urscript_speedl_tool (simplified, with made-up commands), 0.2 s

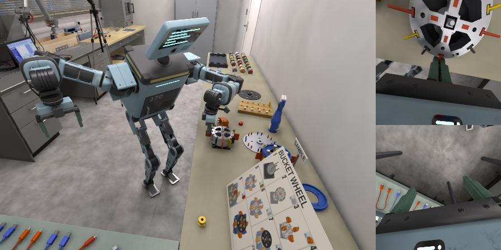R -482 468 629, 0 100 0, 77 0 64, 110. L 139 633 866, 0 100 0, -12 0 -99, 3. Base. Camera 708, 2 57 82, 100 -3 0

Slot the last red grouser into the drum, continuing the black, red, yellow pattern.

right: speedl(in_tool([0.000, 0.000, 0.000, 0.00, 0.00, 0.00]), a=5)
right: rq_move(0)
left: speedl(in_tool([0.004, 0.002, 0.024, 0.00, 0.00, 0.00]), a=5)
left: rq_move(255)
set_base([0.000, 0.000, 0.00])
